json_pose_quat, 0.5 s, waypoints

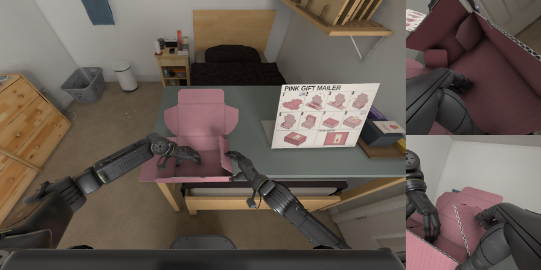R 395 -104 887, 40 60 -69, 79 16 59, 81, tips 14 -13 103, 17 91 103, 3 90 105, -10 90 102, -24 88 86. L 446 66 813, 1 -3 -100, -17 98 -3, 81, tips 13 10 102, 18 -89 104, 3 -90 105, -11 -91 102, -23 -88 86. Base. Head 0 52. Camera 123 -1 1436, 62 0 -79, 0 -100 0
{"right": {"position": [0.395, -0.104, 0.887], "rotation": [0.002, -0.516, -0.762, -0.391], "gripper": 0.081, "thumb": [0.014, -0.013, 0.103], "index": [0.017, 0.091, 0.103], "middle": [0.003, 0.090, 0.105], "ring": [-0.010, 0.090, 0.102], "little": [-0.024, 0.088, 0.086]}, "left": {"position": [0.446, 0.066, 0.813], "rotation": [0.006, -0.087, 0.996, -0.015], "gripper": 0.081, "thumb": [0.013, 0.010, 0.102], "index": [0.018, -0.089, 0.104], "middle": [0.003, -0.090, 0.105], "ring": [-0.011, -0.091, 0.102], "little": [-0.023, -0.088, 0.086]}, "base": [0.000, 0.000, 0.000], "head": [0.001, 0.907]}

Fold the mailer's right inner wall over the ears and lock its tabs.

{"right": {"position": [0.397, -0.096, 0.882], "rotation": [-0.032, -0.519, -0.810, -0.272], "gripper": 0.074, "thumb": [0.012, -0.006, 0.105], "index": [0.019, 0.090, 0.104], "middle": [0.003, 0.089, 0.105]}, "left": {"position": [0.444, 0.068, 0.803], "rotation": [-0.001, -0.087, 0.996, -0.006], "gripper": 0.072, "thumb": [0.016, 0.006, 0.103], "index": [0.018, -0.090, 0.104], "middle": [0.005, -0.082, 0.107], "ring": [-0.011, -0.090, 0.102]}}
